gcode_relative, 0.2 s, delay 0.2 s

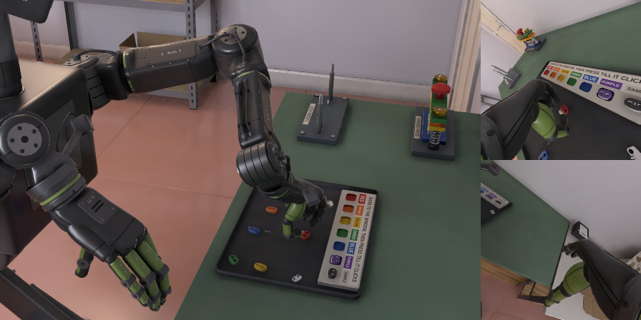R 384 -275 211, 0 0 -100, 100 0 0, 96, tips 15 -12 123, 21 106 124, 4 106 125, -13 107 122, -28 104 102. L 526 156 15, 1 2 -100, -46 -89 -3, 16, tips 17 -25 106, 17 -68 108, 7 -44 74, -9 -40 66, -21 -39 59. Base. Camera 745 -843 789, -28 81 -52, 94 33 0

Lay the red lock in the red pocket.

T2 G91 G1 X-1.4 Y0.5 Z0.4 A0.1 B0.1 C-14.8 S15.6
